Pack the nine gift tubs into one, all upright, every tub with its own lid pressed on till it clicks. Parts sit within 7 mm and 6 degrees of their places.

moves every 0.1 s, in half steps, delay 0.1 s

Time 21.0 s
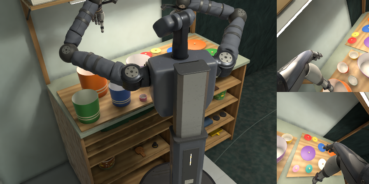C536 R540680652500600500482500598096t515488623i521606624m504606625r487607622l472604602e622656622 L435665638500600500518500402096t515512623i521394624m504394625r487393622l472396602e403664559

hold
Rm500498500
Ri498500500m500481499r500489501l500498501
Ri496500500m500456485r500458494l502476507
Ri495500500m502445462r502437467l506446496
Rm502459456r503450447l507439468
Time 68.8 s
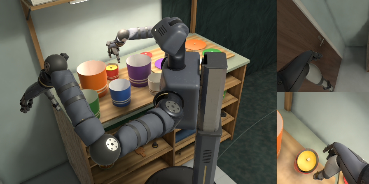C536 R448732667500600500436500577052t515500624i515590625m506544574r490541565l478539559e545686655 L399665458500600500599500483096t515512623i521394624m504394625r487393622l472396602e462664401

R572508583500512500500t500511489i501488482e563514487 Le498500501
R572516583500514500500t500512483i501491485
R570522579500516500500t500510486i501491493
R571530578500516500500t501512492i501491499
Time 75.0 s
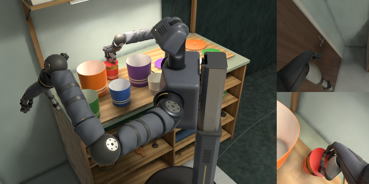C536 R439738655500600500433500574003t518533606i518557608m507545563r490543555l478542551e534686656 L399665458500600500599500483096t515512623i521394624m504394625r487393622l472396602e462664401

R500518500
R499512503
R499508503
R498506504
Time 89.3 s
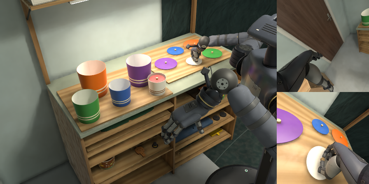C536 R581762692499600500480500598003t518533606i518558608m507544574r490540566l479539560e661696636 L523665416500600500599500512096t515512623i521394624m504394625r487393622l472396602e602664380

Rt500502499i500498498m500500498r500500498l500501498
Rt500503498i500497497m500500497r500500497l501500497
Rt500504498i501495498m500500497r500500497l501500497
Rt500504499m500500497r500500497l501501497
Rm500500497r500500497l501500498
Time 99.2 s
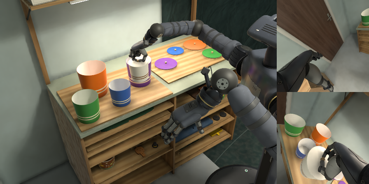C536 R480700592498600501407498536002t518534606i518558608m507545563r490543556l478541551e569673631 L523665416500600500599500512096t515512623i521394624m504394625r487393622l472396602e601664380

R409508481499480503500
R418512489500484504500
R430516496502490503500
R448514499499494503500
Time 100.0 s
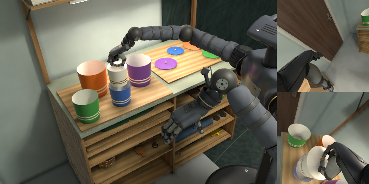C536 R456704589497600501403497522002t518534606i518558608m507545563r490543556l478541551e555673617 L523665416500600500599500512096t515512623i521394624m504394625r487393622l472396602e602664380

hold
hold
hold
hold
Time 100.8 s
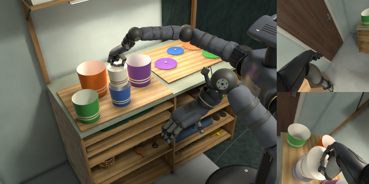C536 R456704589497600501403497523002t518534606i518558608m507545563r490543556l478541551e555673618 L523665416500600500599500512096t515512623i521394624m504394625r487393622l472396602e602664380

hold
R504514500501500502500
R504532500500500504500
R503550501
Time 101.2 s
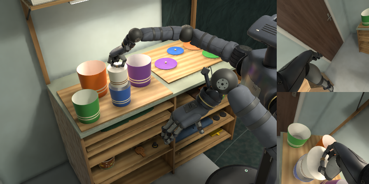C536 R456707589495600501403495523002t518534606i518558608m507545563r490543556l478541551e556675619 L523665416500600500599500512096t515512623i521394624m504394625r487393622l472396602e602664380

R503564501
R504578500
R504584502
R503580501e490528492
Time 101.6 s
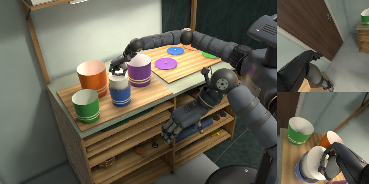C536 R456723589495600501403495523002t518534606i518558608m507545563r490543556l478541551e557681620 L523665416500600500599500512096t515512623i521394624m504394625r487393622l472396602e602664380

R503572501e492522491
R504554500
R504538500
R503522501
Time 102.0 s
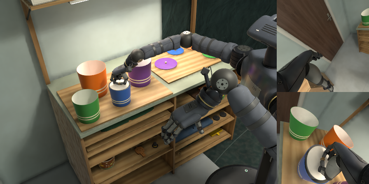C536 R456736589495600501403495523002t518534606i518558608m507545563r490543556l478541551e557685621 L523665416500600500599500512096t515512623i521394624m504394625r487393622l472396602e601665380

R503514501
R504506500
R504504500
hold
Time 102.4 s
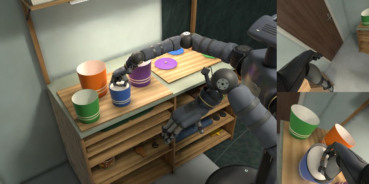C536 R456737589495600501403495523002t518534606i519558608m507545563r490543556l478541551e557685621 L524665416500600500599500512096t515512623i521394624m504394625r487393622l472396602e601665380

hold
Rt500502499i501496498
R503500501t500501500i500499500
R503498501t500499500i500501500
R503494501t500497501i500502500
R503486501t500496500i500503500
R507480503t500496499i500504499
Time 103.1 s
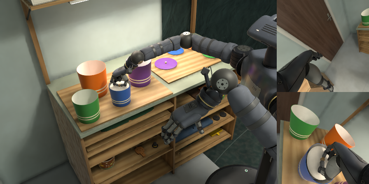C536 R456736589495600501403495523006t518531606i518560608m507545563r490543556l478541551e557685621 L523665416500600500599500512096t515512623i521394624m504394625r487393622l472396602e601665380

R521478511t499494500i498508500m500499505r500498503l500499502
R536474525500502500500m500498507r500497504l500498505
R557468543500508500500m500498508r500499505l500499504
R574462556500510500500m499500506r500500503
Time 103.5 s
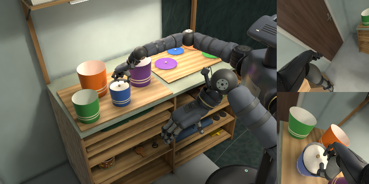C536 R463730594495600501403494525015t517525606i517568608m507543570r490541560l478540555e563683627 L523665416500600500599500512096t515512623i521394624m504394625r487393622l472396602e602665380

R582462565499512498500m499501504r500500502l501500502
R582462569499512498500r500500502
R579466571499514498500r500500502l500500502
R576470575500516496500m500500501r500500502l500500502
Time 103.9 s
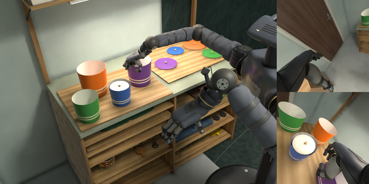C536 R480721609495600501406495534016t517525606i517569608m506544573r490541563l479540557e579682638 L523665416500600500599500512096t515512623i521394624m504394625r487393622l472396602e601665380

R574474579500518496500r500500502
R572476583499518498500r500500502
R569480587499518498500
R568484588499520498500r500499501l501499501
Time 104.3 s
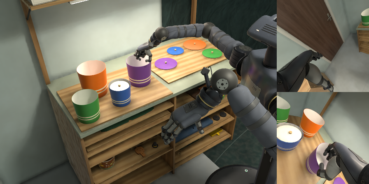C536 R496716626496600501412496547016t517525606i517569608m506543574r490541565l478540559e595683645 L523665416500600500599500512096t515512623i521394624m504394625r487393622l472396602e601665380

R564492590498520497500
R559502593498520497500
R555520593499520498500
R550534594499518498500
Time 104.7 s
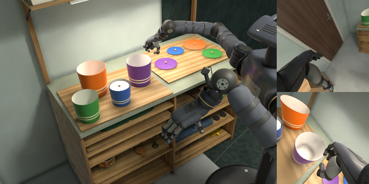C536 R508716647498600500420498560016t517525606i517569608m506543574r490540566l479539560e609686648 L523665416500600500599500512096t515512623i521394624m504394625r487393622l472396602e601665380

R544546591501516497500
R540556588502516499500
R535564584500514500500e517510501 Le490500504
R532570579500512500500
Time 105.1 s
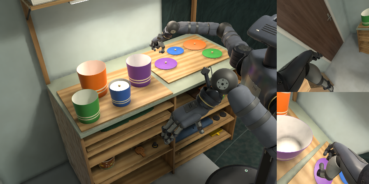C536 R517728666499600500428499569016t517525606i517569608m506543574r490540566l479539560e618688648 L523665416500600500599500512096t515512623i521394624m504394625r487393622l472396602e601665380

R527576575500510500500
R525582571500508500500
R520582567500506500500
R517578562500506500500
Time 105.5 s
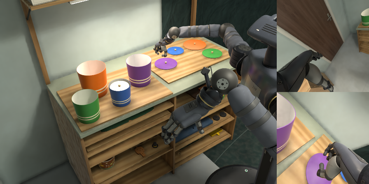C536 R522745682500600500432500573016t517525606i517569608m506543574r490540566l479539560e620688648 L523665416500600500599500512096t515512623i521394624m504394625r487393622l472396602e602665380

R513564548
R510546531501502502500
R507524515501502502500
hold
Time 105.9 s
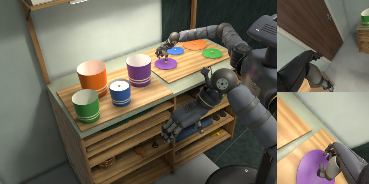C536 R524756690500600500434500575016t517525606i517569608m506543574r490540566l479539560e617687648 L523665416500600500599500512096t515512623i521394624m504394625r487393622l472396602e602665380

hold
hold
hold
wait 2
R500502500
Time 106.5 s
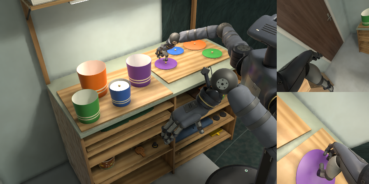C536 R524755690500600500434500575016t517525606i517569608m506543574r490540566l479539560e617687648 L523665416500600500599500512096t515512623i521394624m504394625r487393622l472396602e602664380

hold
R502502499
hold
hold
B503500497
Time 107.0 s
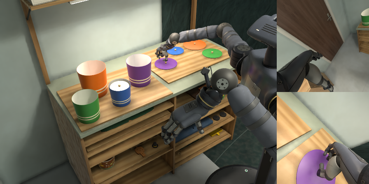C536 R523756689500600500434500575016t517525606i517569608m506543574r490540566l479539560e617687648 L523665416500600500599500512096t515512623i521394624m504394625r487393622l472396602e601664380

B511500489
B522500478
R498506501 B534499466
R498508504 L491506505 B544498455
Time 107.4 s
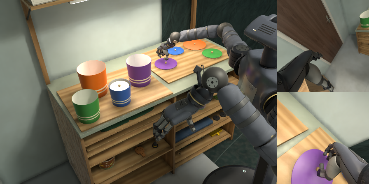C536 R526755695499600500438499579016t517525606i517569608m506543574r490540566l479539560e616687649 L511665422499600500600501506096t515512623i521394624m504394625r487393622l472396602e584665382

B551497448
B558497444
L487506501 B563497441
R500500500 B565496438
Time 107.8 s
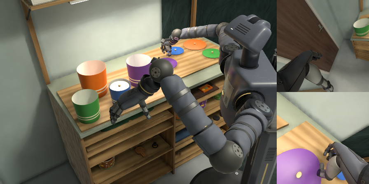C536 R533756712500600500453500588016t517525606i517569608m506543574r490540566l479539560e613687651 L470666446500600500599500489096t515512623i521394624m504394625r487393622l472396602e537664394

B564496437
B561496441
B556497447
B549498454
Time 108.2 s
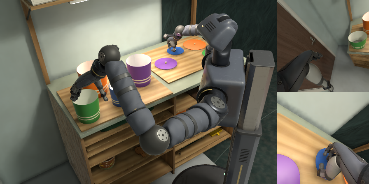C536 R546756728500600500470500595016t517525606i517569608m506543574r490540566l479539560e613687652 L434665478500600500596500471096t515512623i521394624m504394625r487393622l472396602e490664415

B540498462
R503496498 B530499471
R504498500 L508496498 B518499483
R499498498 L507496493
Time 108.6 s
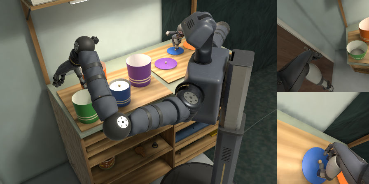C536 R552756735500600500479500598016t517525606i517569608m506543574r490540566l479539560e612687654 L418666497500600500593499462096t515512623i521394624m504394625r487393622l472396602e468664428

hold
hold
hold
hold
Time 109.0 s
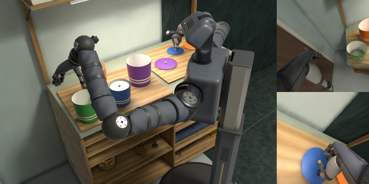C536 R552755734500600500479500598016t517525606i517569608m506543574r490540566l479539560e611687654 L419665495500600500593500462096t515512623i521394624m504394625r487393622l472396602e469664427

L498502504
hold
hold
hold
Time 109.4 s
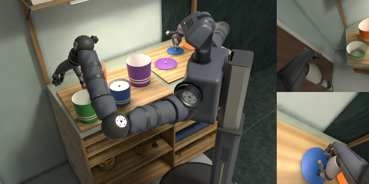C536 R552756734500600500479500598016t517525606i517569608m506543574r490540566l479539560e612687654 L419665496500600500593500462096t515512623i521394624m504394625r487393622l472396602e468665428

hold
R501518497t501505500i501494500
R503532493
R501532495t500504500i501494500
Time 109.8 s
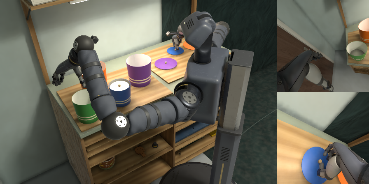C536 R552759734500600500479500598010t518529607i518564608m506543574r490540566l479539560e611687654 L419665496500600500593500462096t515512623i521394624m504394625r487393622l472396602e468665428

R499522498t500502500i501494500
R500514500i501494500
R500504500t500502500i501494500
Rt500503500i500495500
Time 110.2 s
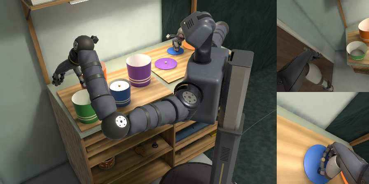C536 R552762734500600500479499598005t518531607i519558608m506543574r490540566l479539560e610687655 L419665496500600500593500462096t515512623i521394624m504394625r487393622l472396602e468665428

Rt500498500i500497500
Rt500501498i500498498
R502504499499500498500t501504497i501496497m500500497r500500498l500500498
Rt501507497r500500497l501500497
Rt500505498i500496498m500500497r500500497
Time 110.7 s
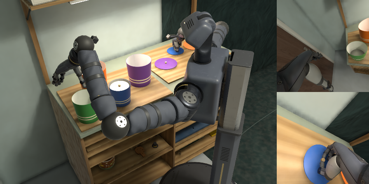C536 R552763734500600500479500598003t518532606i519556607m506544572r490540565l479539559e610687655 L419665496500600500593500462096t515512623i521394624m504394625r487393622l472396602e468665428

R499500498m500500497r500500497l501500497
R494490494i501495498m500500497r500500497
R489476486500498500500m500500497r500500497l500500498
R477458467500494500500m500500497r500500497l500500498
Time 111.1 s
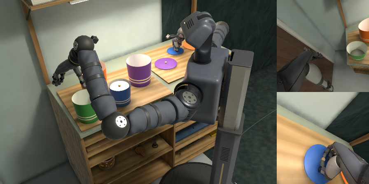C536 R551761733500600500478500598002t518534606i519558608m506544569r490540561l479539555e612687654 L419665496500600500593500462096t515512623i521394624m504394625r487393622l472396602e468665428

R464446449500492500500t499501499i500495498m500500497l500500498
R457440437500490500500t499500500m500500497r500501498l500501499
R454438432498488501500m500501498l500501499
R451440431498486501500t500502499l500501499e511506491
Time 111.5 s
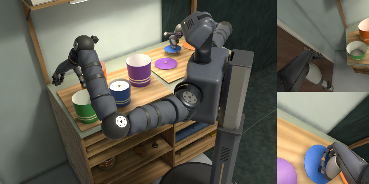C536 R544749721500600501472499596002t517533606i518557608m506544565r491540558l479539553e617686651 L419665496500600500593500462096t515512623i521394624m504394625r487393622l472396602e468665428

R450442430499486498500i501495497m500501499r499501499l500501499
R449442428499484498500t500504498i501494497l500501499
R448444426498482501500m500500499r500501499l500501499
R447446425498482501500t500503498r500501499l500501499
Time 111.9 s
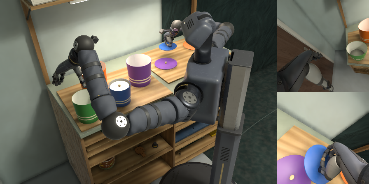C536 R533736705500600501461500592003t518533606i518557608m506545564r490541557l478541552e617687651 L419665496500600500593500462096t515512623i521394624m504394625r487393622l472396602e468665428

R447448425497480499500
R447452425499478498500
R446456423500478500500r500501499
R445458421498478501500t500502498i501495497
